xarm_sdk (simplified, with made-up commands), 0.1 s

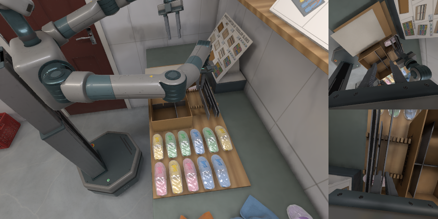R 717 -370 935, 0 0 -100, -86 52 0, 13. L 694 -164 1189, -14 -37 -92, 61 -77 21, 48. Base. Camera 138 -887 1631, 33 56 -76, 80 -59 -8
right.set_servo_cartesian([716.7, -370.3, 934.8, -179.8, -0.1, -121.1])
right.set_gripper_position(86)
left.set_servo_cartesian([694.4, -164.0, 1189.5, 167.1, 19.3, 33.9])
left.set_gripper_position(318)
base.move(0.0, 0.0, 0.0)

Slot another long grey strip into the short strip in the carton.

right.set_servo_cartesian([717.4, -370.0, 934.3, -179.8, -0.1, -121.1])
right.set_gripper_position(0)
left.set_servo_cartesian([694.7, -164.1, 1189.2, 167.1, 19.3, 33.9])
